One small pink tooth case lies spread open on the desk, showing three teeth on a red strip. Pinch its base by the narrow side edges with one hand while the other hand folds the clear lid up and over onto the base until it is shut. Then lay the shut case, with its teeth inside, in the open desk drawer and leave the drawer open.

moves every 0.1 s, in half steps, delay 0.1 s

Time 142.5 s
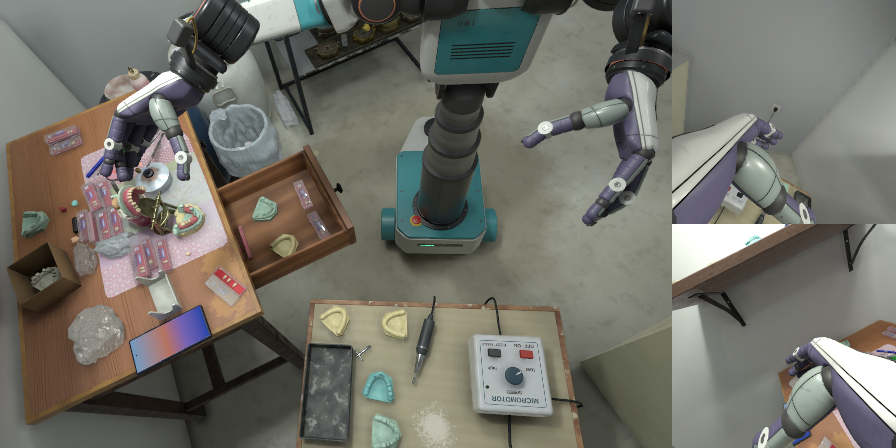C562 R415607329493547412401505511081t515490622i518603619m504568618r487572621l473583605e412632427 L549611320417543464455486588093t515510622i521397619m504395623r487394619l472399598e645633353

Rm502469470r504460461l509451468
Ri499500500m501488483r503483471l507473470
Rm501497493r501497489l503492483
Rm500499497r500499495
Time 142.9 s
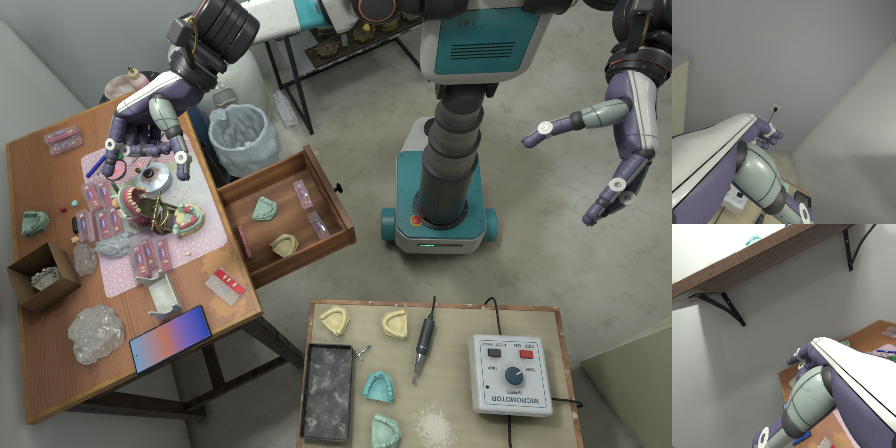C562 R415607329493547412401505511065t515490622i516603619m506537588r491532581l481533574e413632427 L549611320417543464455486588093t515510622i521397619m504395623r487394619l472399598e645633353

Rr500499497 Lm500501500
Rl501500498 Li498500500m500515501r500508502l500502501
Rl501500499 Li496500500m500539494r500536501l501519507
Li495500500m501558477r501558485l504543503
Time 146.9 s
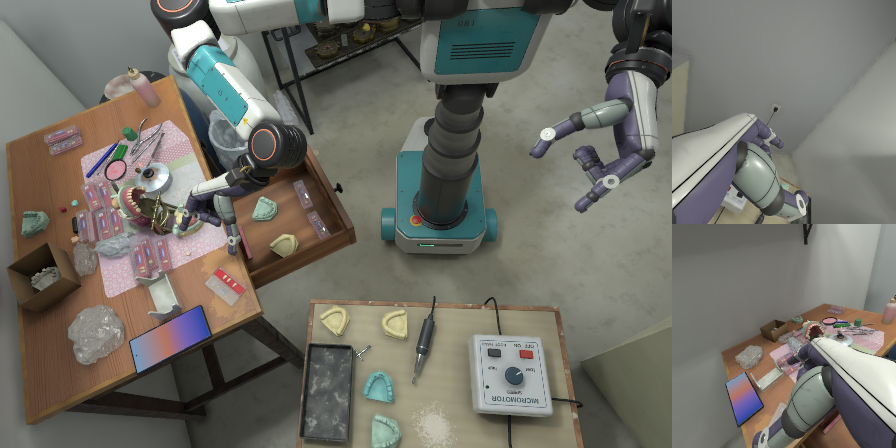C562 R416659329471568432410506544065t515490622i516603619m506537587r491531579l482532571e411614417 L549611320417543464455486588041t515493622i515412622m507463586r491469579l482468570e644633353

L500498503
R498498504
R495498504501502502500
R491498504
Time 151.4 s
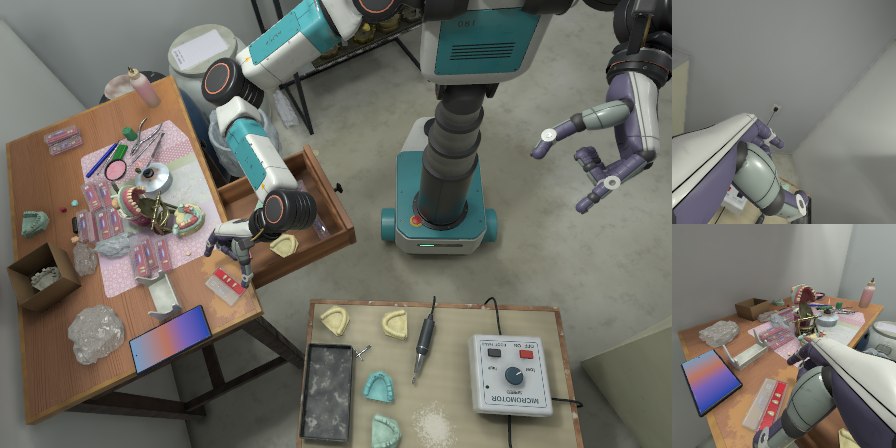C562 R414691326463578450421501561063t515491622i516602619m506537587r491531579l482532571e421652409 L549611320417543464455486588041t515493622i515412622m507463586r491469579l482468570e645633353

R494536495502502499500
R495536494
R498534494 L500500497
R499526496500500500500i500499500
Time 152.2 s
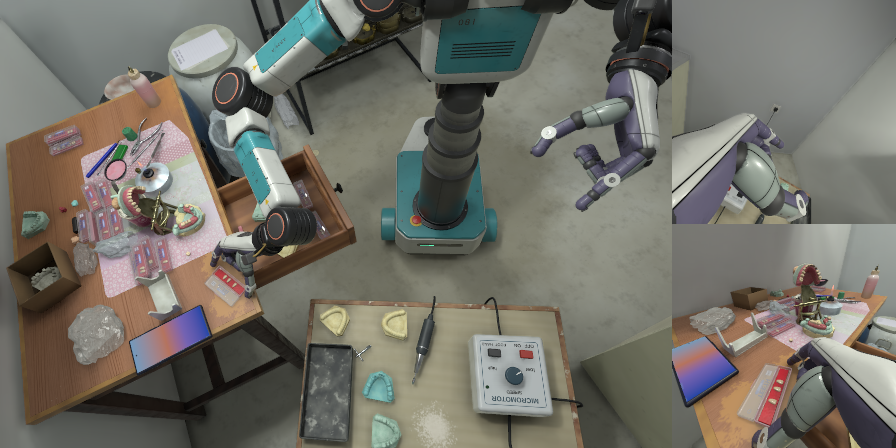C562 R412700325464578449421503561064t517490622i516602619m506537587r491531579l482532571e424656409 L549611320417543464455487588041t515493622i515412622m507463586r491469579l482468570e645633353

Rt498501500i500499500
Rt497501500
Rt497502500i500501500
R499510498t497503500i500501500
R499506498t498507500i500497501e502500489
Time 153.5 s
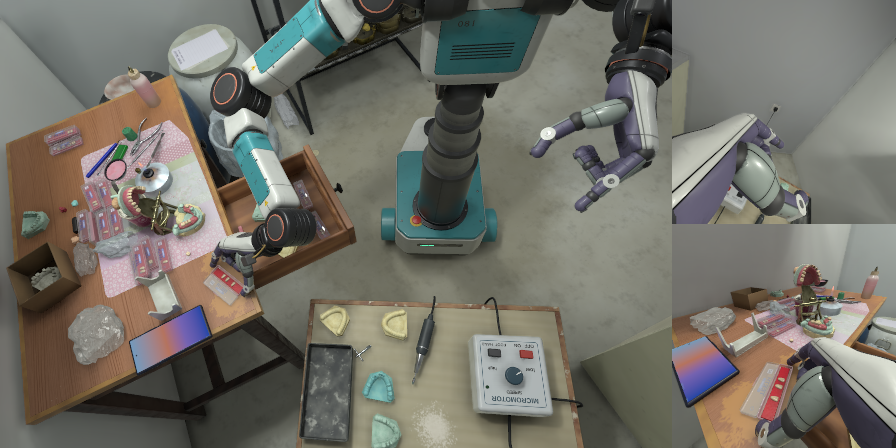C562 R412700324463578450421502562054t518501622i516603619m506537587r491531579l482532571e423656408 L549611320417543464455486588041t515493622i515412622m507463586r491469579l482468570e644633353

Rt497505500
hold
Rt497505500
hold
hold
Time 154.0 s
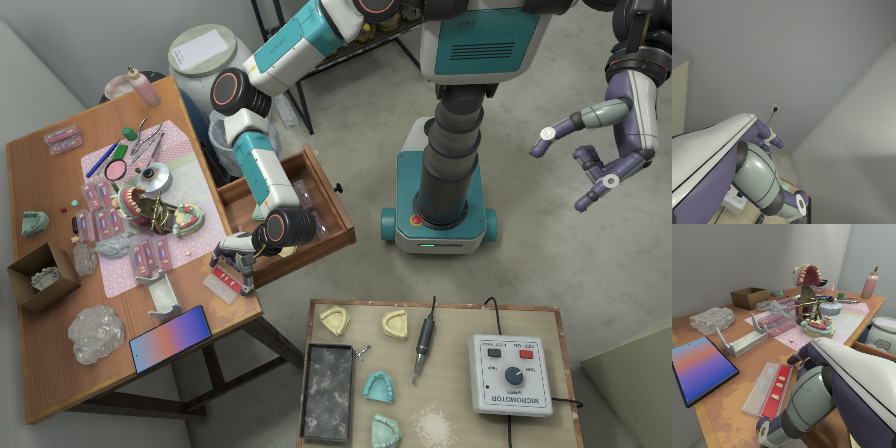C562 R412700324463578450422502562052t518503622i516603619m506537587r491531579l482532571e423656408 L549611320417543464455486588041t515493622i515412622m507463586r491469579l482468570e644633353

R498500501
R498498501
hold
hold
Ri500496501r500500498
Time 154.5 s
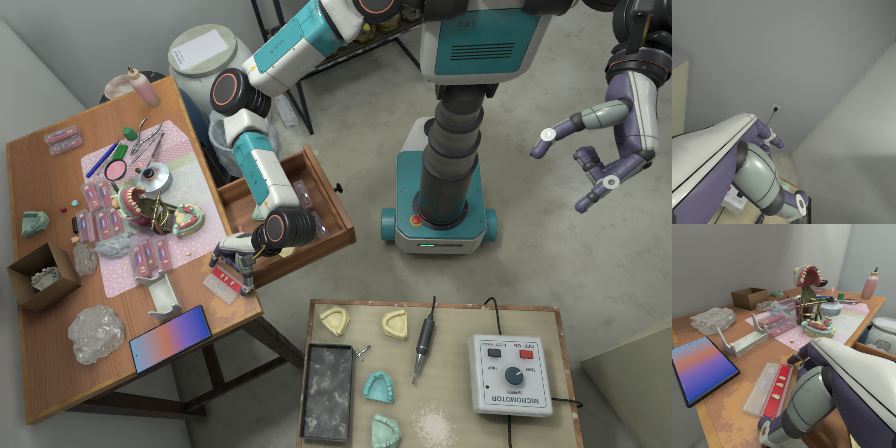C562 R412700324463579451421502562051t517504622i516603618m506537587r491531579l482532571e423656408 L549611320417543464455486588041t515493622i515412622m507463586r491469579l482468570e645633353

R500500500t499506501i500492503m500498496r500499496l501499497 L500500500
R500500503l502499496
Rt499507501i500494502m501498496r500499496
Rt499508500m501498496r500499496l502499496
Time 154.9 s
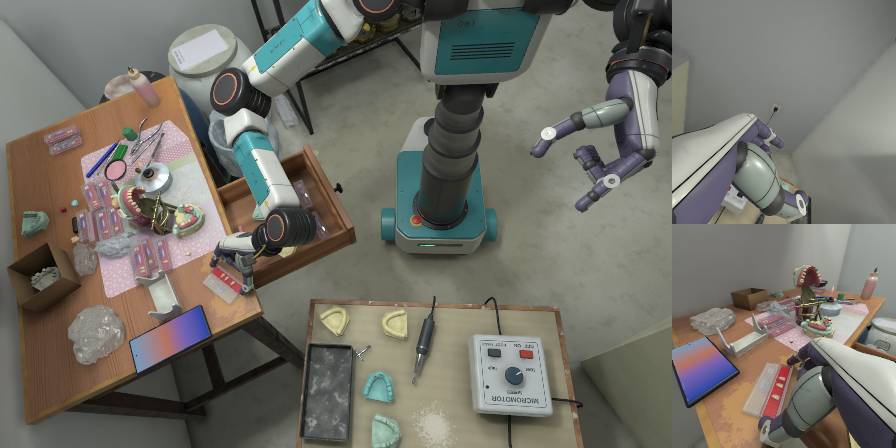C562 R412700324463579451422502562049t517504622i516601620m506535583r491531576l483531567e423656408 L549611320417543464455486588041t515493622i515412622m507463586r491469579l482468570e645633353

Rm501498496r500499496l501499496
Rm500499496r500499496l501499496 L500498500
Rm500499496r500499496l501500497
Rt499506500i500496501
Rt500502500i500499500m500500501r500500501l500500501
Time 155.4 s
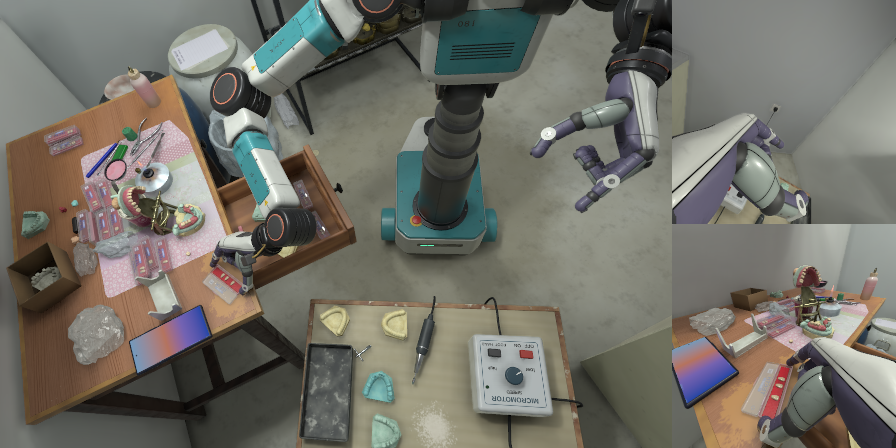C562 R412700325463579451422502562048t517504622i516601619m507533578r492529571l483530562e423656408 L549611320417543464455486588041t515493622i515412622m507463586r491469579l482468570e645633353

Rt500499500i500501500
Rl500500502
R499500498t500499500m500500501
Rt499498500i500501500m500500501
R500500500t499496500i500502499 L500500500
Rt498490500m500501503r500501502l500501502
Rt498486500m500502505r500501503l499501504
R500500500t497485499m500503505r500501503l499501505
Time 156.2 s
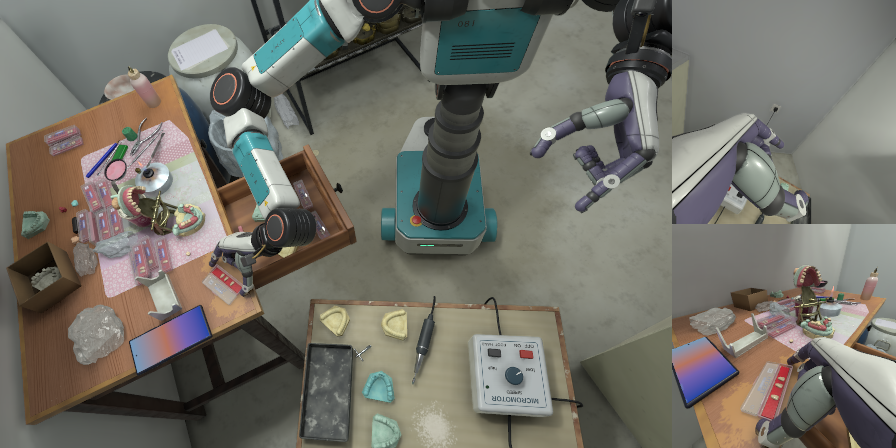C562 R412700324463579451421502562056t517497623i516604619m507533581r492530574l483531564e423656408 L549611320417543464455486588041t515493622i515412622m507463586r491469579l482468570e645633353

Rt497489498m499502504r500501503l500501505
Rt497494498l500501502
Rt499502500m500501502l500501502
Rt500505501m500501501r500500501l500501502
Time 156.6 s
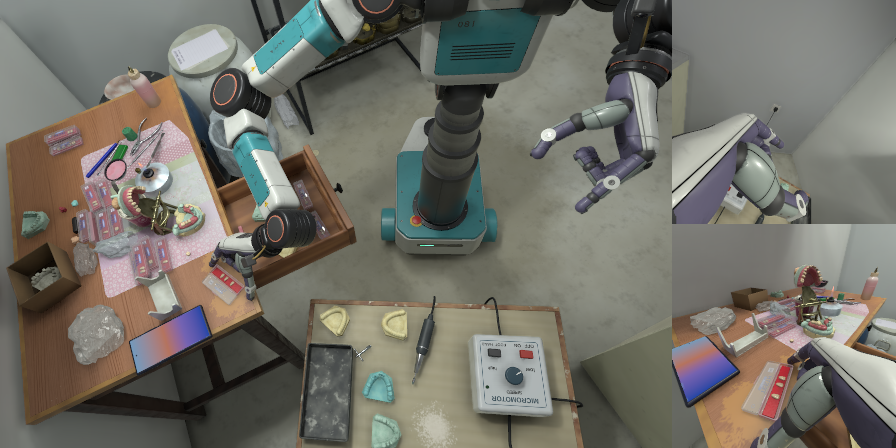C562 R412700324463579451422501562071t514484621i516604618m506536586r492531577l482532569e423656408 L549611320417543464455486588041t515493622i515412622m507463586r491469579l482468570e644633353

R498500501t501506501
L500500500
R499502498 L502500499
Rt500504500i500498500
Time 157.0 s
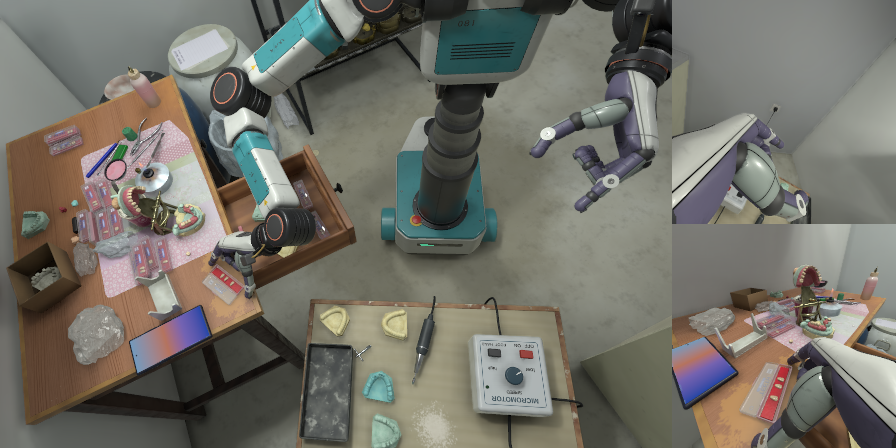C562 R412700325463579451421502562066t515489622i516604618m506536587r492531578l482532570e423656408 L549611320417543464455486588041t515493622i515412622m507463586r491469579l482468570e644633353

Rt500507500i500495501
hold
Rt498507500
Rt498507501
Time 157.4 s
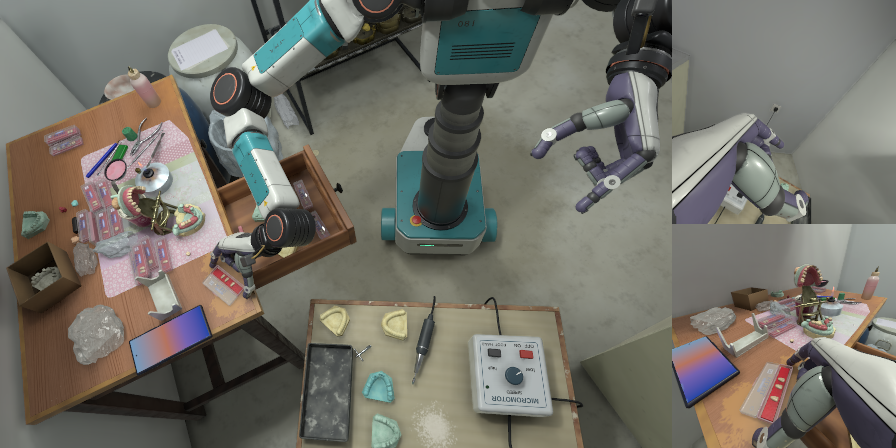C562 R412700324463579450421502562059t517494622i516599619m506536587r492531578l482532570e423656408 L549611320417543464455486588041t515493622i515412622m507463586r491469579l482468570e645633353

Rt498506500
Rt498506500i500504499
hold
Rt498505500
Rt498505500
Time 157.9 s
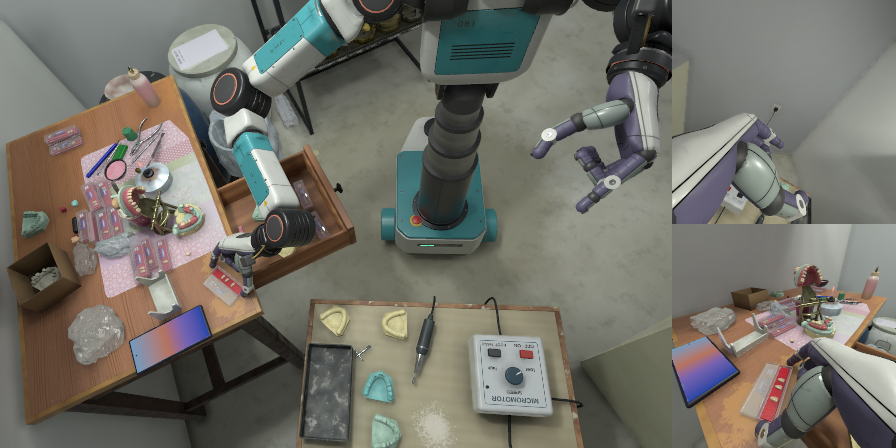C562 R412700324463579450421502562055t518500622i516602619m506536587r492531578l482532570e423656408 L549611320417543464455486588041t515493622i515412622m507463586r491469579l482468570e645633353

Rt497505500
Rt497505500
hold
Rt497505500
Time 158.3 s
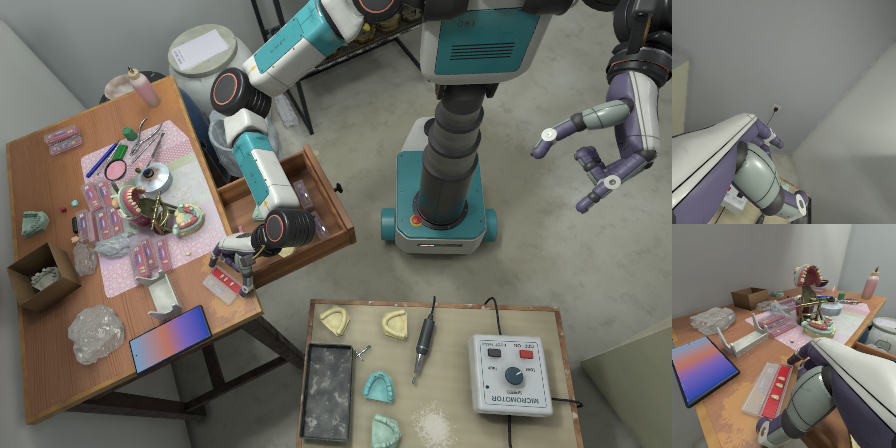C562 R412700324463579450421502562052t518503622i516603618m506536587r492531578l482532570e423656408 L549611320417543464455486588041t515493622i515412622m507463586r491469579l482468570e645633353

hold
hold
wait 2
Rt498501501i500498501
Rt498505501i500494502m500499498r500500497l501500499
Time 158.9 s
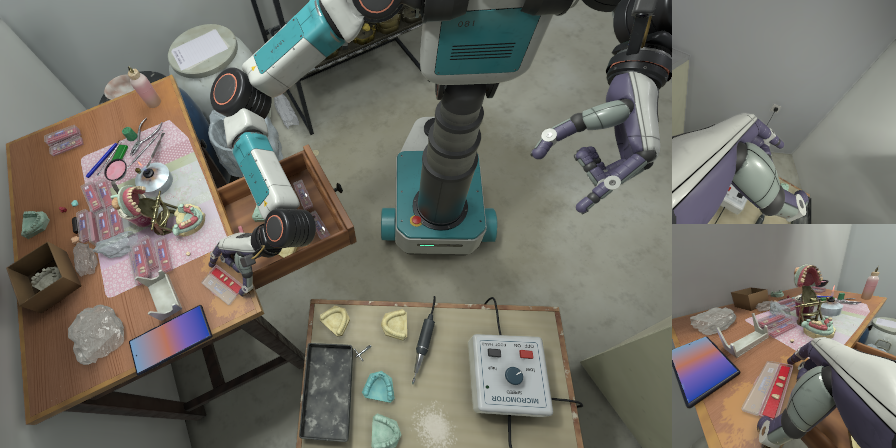C562 R412700324463579450421502562051t517504622i516603618m506536587r492531578l482532570e423656408 L549611320417543464454486588041t515493622i515412622m507463586r491469579l482468570e645633353

Rt498507501i500492503m500498496r500499496l501499496
Ri500494502m500498496r500499496
Rm500498496r500499496l501499496
Rt498507500i500494502m501498496r500499496l501499496
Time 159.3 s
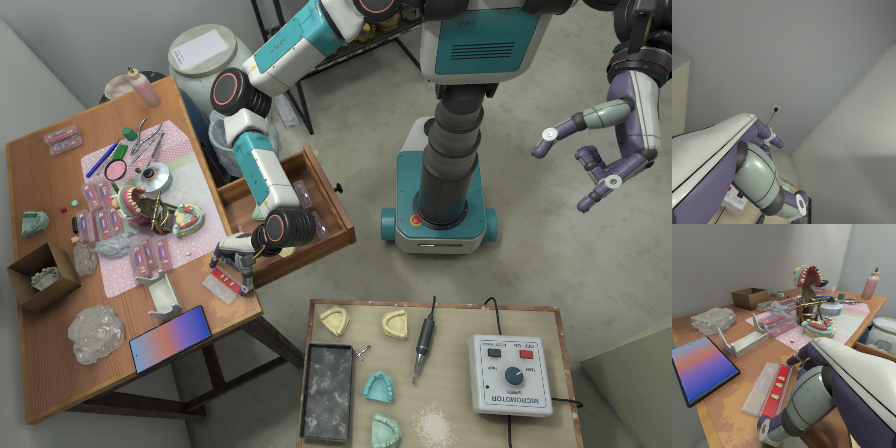C562 R412700324463579450421502562049t518504622i516601619m506535583r492530575l483531566e423656408 L549611320417543464454486588041t515493622i515412622m507463586r491469579l482468570e645633353

Rm501499496r500499496
Rm500499496r500499496l501500496
Rm500499496r500499496
R500504503m500499496r500499496
Rm500499496r500500496l500500498
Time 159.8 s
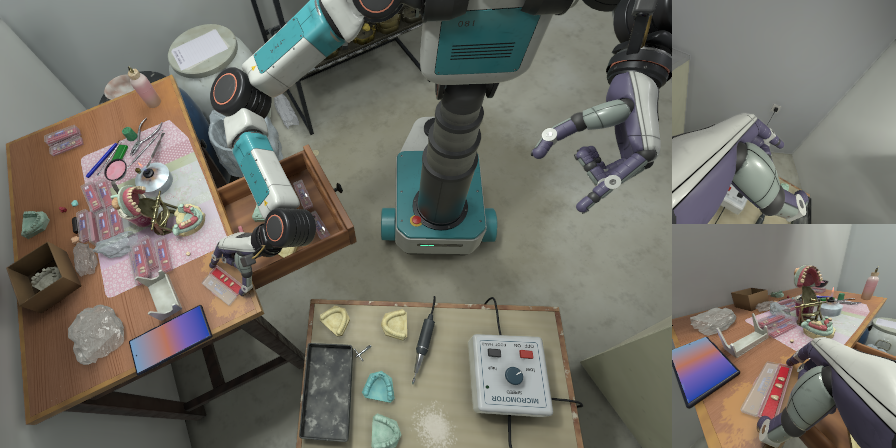C562 R412700324463579451421502562048t518504622i516600620m507533577r492529570l483531561e423656408 L549611320417543464454486588041t515493622i515412622m507463586r491469579l482468570e645633353

hold
R498502501
Ri499496501m500501499r500500497 Lt499498500i500502500
R498498501 Lt499495500i500505501
R498494501 Lt500491500i500508501
R500488500500498500500t498510500 Lt500490500i500510500
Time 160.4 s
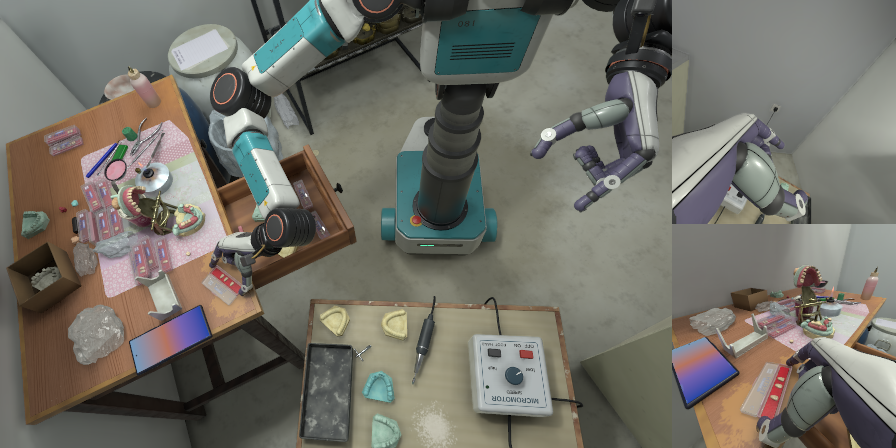C562 R412700324463579451421501562048t517504622i516600620m507533573r492529566l483531559e423656408 L549611320417543464455486588036t515491622i515415623m507463587r491469579l482468570e645633353

R501482502500496500500 Li500511500
R500478503500492500500t501509500 Li500509500
R498478501500488500500 Lt500497500i500509500
R498480501500488500500 Lt500495500i500505500
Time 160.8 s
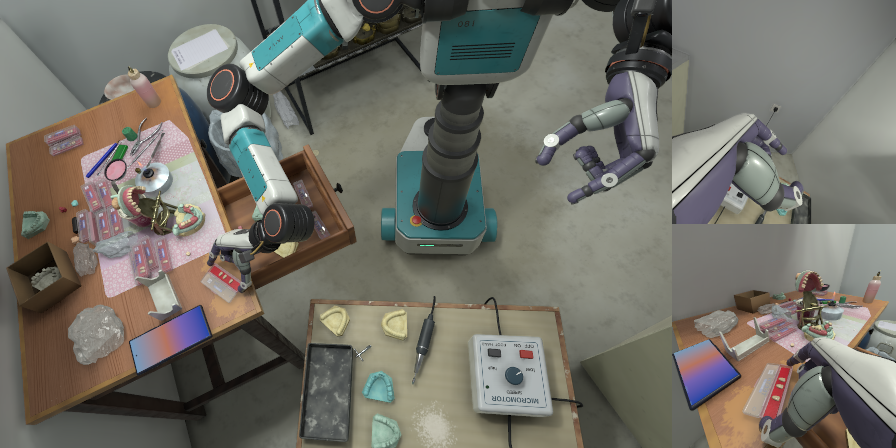C562 R412696324465579449419501558047t516505622i515601619m507533573r492529566l483531559e421652410 L549611320417543464455486588022t515482622i515427623m507463587r491469579l482468570e645633353

R501484502500490500500 Lt500493500i500506500
Lt500492500
L502500499t500496500
R502500499 Lt500495500
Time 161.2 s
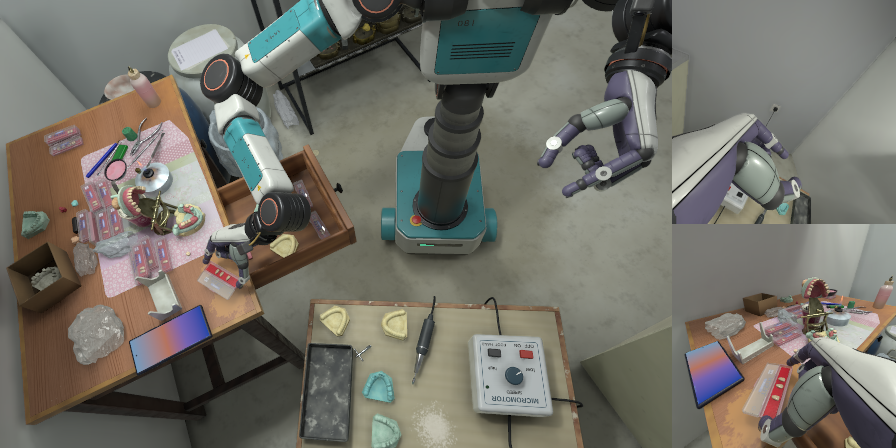C562 R412694325468579447416501554047t516505622i515601619m507533573r492529566l483531559e420650411 L549611320417543464455486588012t515476622i515433623m507463587r491469579l482468570e644633353

Lt501497499i501504499r500500499
Lt501490497i502511498m500501497r500501496l501500498
Lt500500499i500499500m499500500r500500499l501500500
R496498505 Lt500494498i500503499m500501499r500500499l501500500
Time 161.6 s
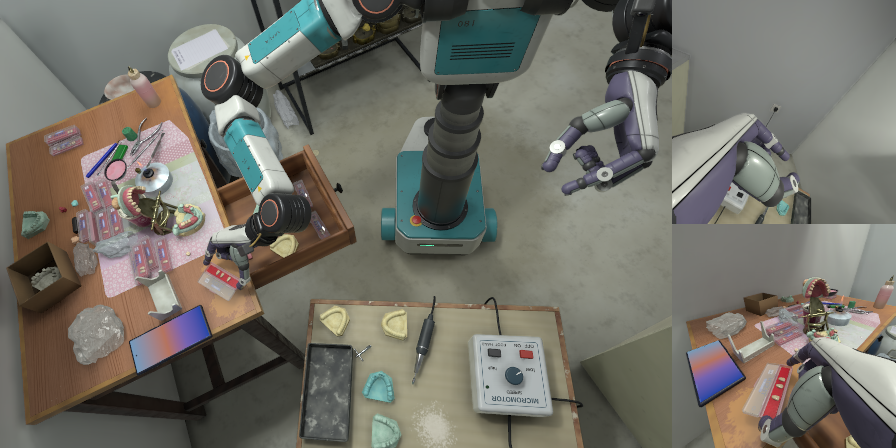C562 R412694324468579447415501553047t516505622i515601619m507533573r492529566l483531559e420651411 L549611320417543464455486588004t515470621i516438622m507464586r492469578l482468570e645633353

Lt501487496i501511497m500502497r500501496l501501498
Lt503478491i504523492m501502496l501501496
Rt502508500i499495501 L498498501t503479491i504522492m500502496l502501496
Lt499509504i498489502m500499503r500499503l500499502
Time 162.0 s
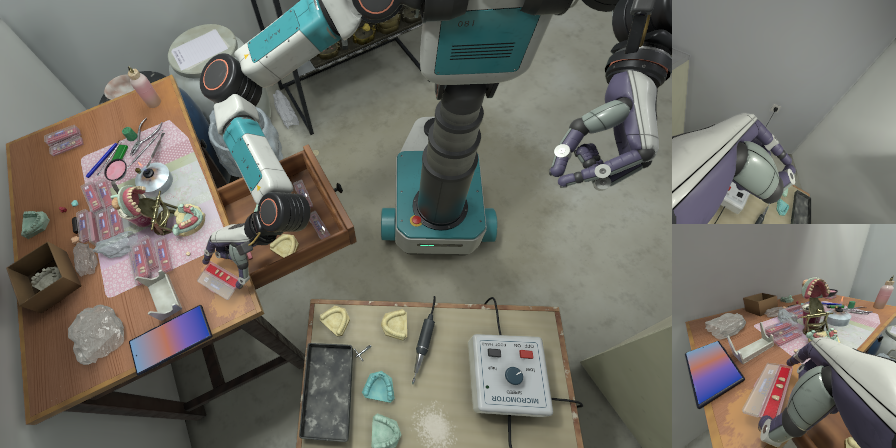C562 R412694325468579447416501553047t516505622i515601619m507533573r492529566l483531559e420650411 L549611320417543464455486588000t516458617i519448620m507466583r492470574l482469567e644633352

Lt498513504i497485503m500499503r500499503l500500504
Lt499513504i498486503l500499502
Lm500499502r499500501l500499502
R503500500 L501500502t500500501i499497501l500499502
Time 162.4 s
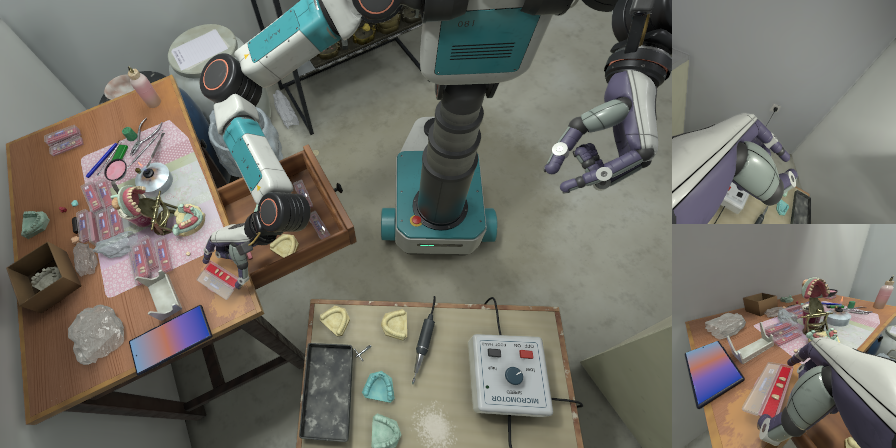C562 R412694325468579448416501554047t518505622i514601619m507533573r492529566l483531559e420650411 L549611320417543464455486588005t515470621i516435623m507465585r492469577l482469569e644633352

R507500500500498500500t499507500 L502502499i500502500
R518498497500494500500 L503506498t500495499
R529498495500488500500 L503512498499502498500t501487496i501512498m500500498r500500497l501500499
R542496493500484500500 L505516496t500499500i500502500m500500501r501500500l500499501
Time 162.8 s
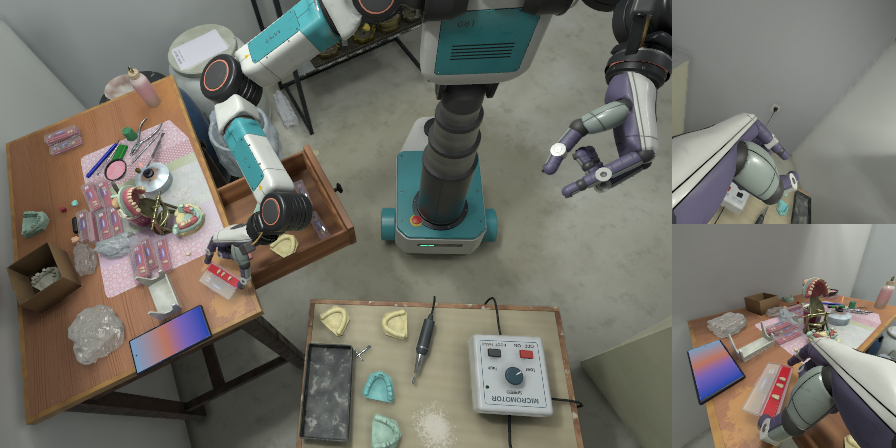C562 R414694324470579447414501551047t517505622i514602619m507533573r492529566l483531559e420651411 L549612320417543464455487588002t515467622i516436623m507464586r491469578l482468570e645634353

R558496491500480500500e504504495 L508520494500502497500
R570496487500474500500 L507526490500504497500r500500501
R582500486500468500500i501493502 L509532486500504497500
R591500484499466498500 L510538487499504498500
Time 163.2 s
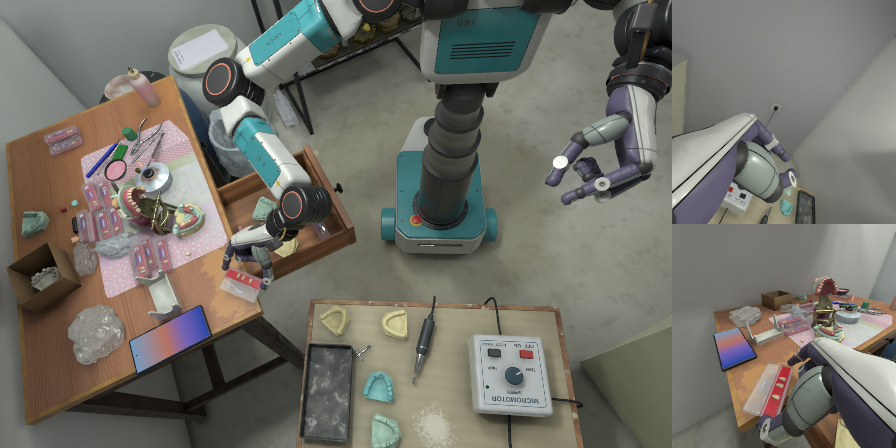C562 R428693321479579442406501535047t517505622i514602619m507533573r492529566l483531559e422653410 L551617318417545466457488589001t515467622i516437622m507464587r492469578l482467571e649637358

R597502482499464498500 L513542488498506497500
R600504482500462500500e516520481 L516548485499506496500
R601506484500462500500e517520480 L520554483499506496500e534514542
R601506484500464500500e522524479 L522560486499508496500
